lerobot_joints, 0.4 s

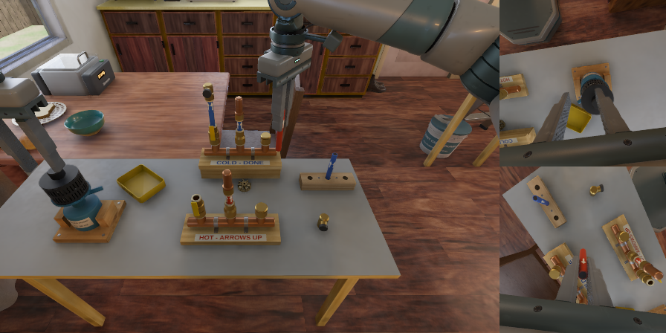R joints 103 21 -87 87 101 -99 16, 636 -72 263, 1 -1 -100, -78 63 -1, 14. L joints 109 69 -90 114 -76 103 -133, 497 410 258, 0 0 -100, 0 100 0, 45. Torso joints 618. Base. Head 0 43. Camera 138 2 589, 73 0 -69, 0 -100 0
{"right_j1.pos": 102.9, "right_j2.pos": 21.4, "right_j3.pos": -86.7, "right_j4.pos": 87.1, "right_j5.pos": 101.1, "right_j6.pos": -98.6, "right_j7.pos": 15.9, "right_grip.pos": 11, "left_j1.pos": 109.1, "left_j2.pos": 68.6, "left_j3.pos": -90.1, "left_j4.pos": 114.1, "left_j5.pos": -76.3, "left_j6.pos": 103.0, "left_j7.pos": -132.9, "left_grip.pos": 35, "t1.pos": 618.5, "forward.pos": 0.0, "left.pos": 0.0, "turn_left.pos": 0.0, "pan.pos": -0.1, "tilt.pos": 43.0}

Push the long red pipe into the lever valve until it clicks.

{"right_j1.pos": 102.9, "right_j2.pos": 10.6, "right_j3.pos": -86.9, "right_j4.pos": 90.2, "right_j5.pos": 102.6, "right_j6.pos": -95.5, "right_j7.pos": 33.2, "right_grip.pos": 0, "left_j1.pos": 109.1, "left_j2.pos": 68.5, "left_j3.pos": -90.1, "left_j4.pos": 114.1, "left_j5.pos": -76.2, "left_j6.pos": 103.0, "left_j7.pos": -132.9, "left_grip.pos": 35, "t1.pos": 618.1, "forward.pos": 0.0, "left.pos": 0.0, "turn_left.pos": 0.0, "pan.pos": -0.1, "tilt.pos": 43.0}
